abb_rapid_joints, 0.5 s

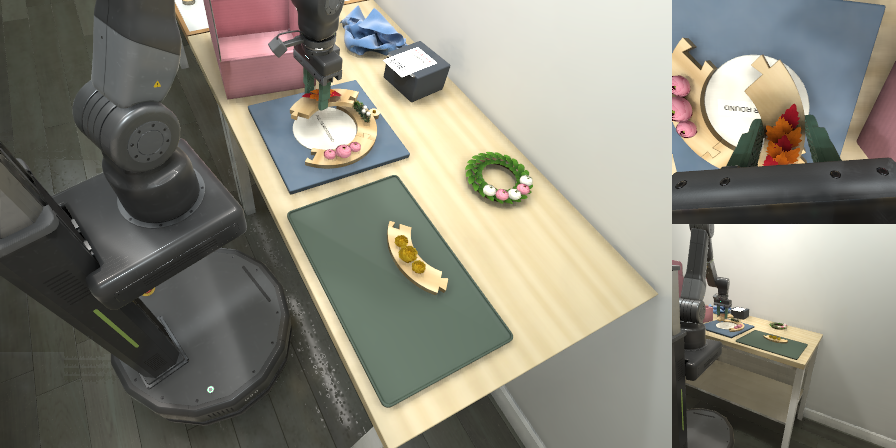R joints -9 29 108 0 43 -167, 440 -8 80, 0 0 -100, 8 100 0, 44. Torso joints 460. Base. Camera -19 -568 665, 40 39 -83, 77 -64 6
MoveAbsJ [-8.6,29.0,107.9,0.1,43.2,-166.9], vmax, fine, tool0;
g_MoveTo 44.4;
Set_torso [459.8];
Set_base [0.0,0.0,0.0];

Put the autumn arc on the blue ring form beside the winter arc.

MoveAbsJ [-15.9,31.5,107.4,-0.1,41.3,-159.0], vmax, fine, tool0;
g_MoveTo 34.4;
Set_base [0.1,-0.2,0.0];
